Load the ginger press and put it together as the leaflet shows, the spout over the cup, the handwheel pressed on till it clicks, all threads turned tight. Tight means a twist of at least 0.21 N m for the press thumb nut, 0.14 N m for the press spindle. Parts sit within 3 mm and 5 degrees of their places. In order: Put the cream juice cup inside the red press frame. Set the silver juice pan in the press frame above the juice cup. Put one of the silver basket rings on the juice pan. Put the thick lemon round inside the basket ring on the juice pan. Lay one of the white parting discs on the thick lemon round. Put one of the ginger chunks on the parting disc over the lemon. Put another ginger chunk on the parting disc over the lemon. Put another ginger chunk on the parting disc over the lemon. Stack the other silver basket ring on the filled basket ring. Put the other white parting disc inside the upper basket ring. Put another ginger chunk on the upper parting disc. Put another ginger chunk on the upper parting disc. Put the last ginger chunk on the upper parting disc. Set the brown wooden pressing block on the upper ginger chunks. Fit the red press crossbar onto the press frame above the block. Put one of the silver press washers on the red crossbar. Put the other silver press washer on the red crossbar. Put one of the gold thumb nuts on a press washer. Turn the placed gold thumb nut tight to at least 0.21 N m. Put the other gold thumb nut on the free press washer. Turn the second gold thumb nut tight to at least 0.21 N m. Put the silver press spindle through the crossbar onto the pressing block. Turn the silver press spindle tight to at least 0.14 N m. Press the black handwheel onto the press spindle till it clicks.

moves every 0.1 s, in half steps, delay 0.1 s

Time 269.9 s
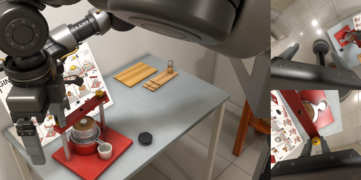C537 R434673437500600500553500415028e488584458 L458598349500600500502500600110e508517314

R500500500500616500512e503506492
R500500500500584500500
R500500500500546500500e503506494
hold
hold
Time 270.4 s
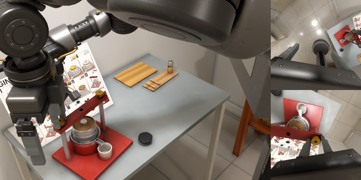C537 R433673437500600500475500403041e489586457 L458598349500600500502500600110e508517314

R500498500500500500500
hold
hold
hold
hold
R500500502500454500500
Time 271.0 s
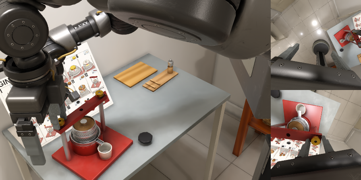C537 R433673437500600500473500404040e489586456 L458598349500600500502500600110e508517314

R500500502500406500500
R500500502500380500500
R502500500500378500500
R502498500500376500500
R502500500500376500500e494480511
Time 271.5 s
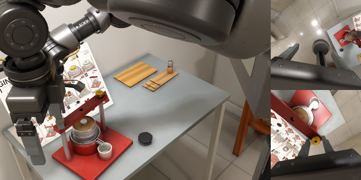C537 R433673437500600500542500409040e487582460 L458598349500600500502500600110e508517314

R500500500500376500500e499490504
R500500500500378500500e500498500
R500498500500378500500e500500500
R500500500500376500500e500500500
R500500500500378500500e502498502
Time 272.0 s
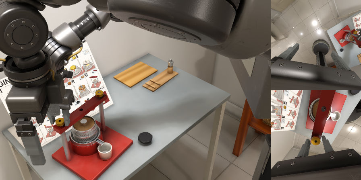C537 R433673437500600500600500491040e487579461 L458598349500600500502500600110e508517314

R500500500500378500500e500498500
R500500500500376500500e500500500
R500500500500376500500e500500500
R502500500500376500500e500502502
R500498500500378500500e502500502
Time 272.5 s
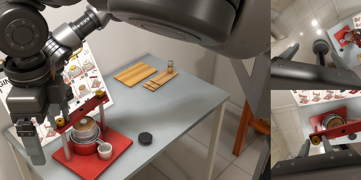C537 R433673437500600500558500582040e487579461 L458598349500600500502500600110e508517314

R500500500500378500500e502500502
R500500500500376500500e502500502
R502500500500376500500e498500502
R500500500500376500500e500500500
R500500500500378500500e500502500
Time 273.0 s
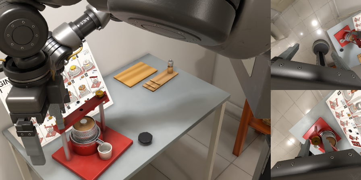C537 R434673437500600500458500591040e486579462 L458598349500600500502500600110e508517314

R500498500500376500500e500502500
R500500500500376500500e502500502
R500500500500376500500e498498500
R502500500500378500500e498498502
R502498500500384500478
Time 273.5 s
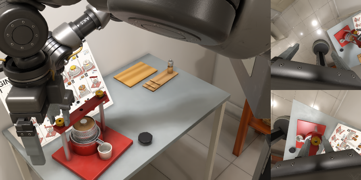C537 R433673437500600500400500510040e486579462 L458598349500600500502500600110e508517314

R500498502500412500500
R500500502500446498500
R500500500500476498500
hold
R502500500500498500500
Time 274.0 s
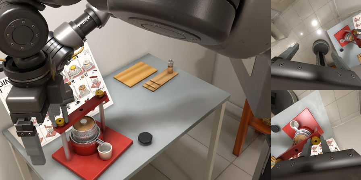C537 R433673437500600500415500448029e486577462 L458598349500600500502500600110e508517314

hold
hold
hold
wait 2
R500500498500546500500
R500500498500594500500
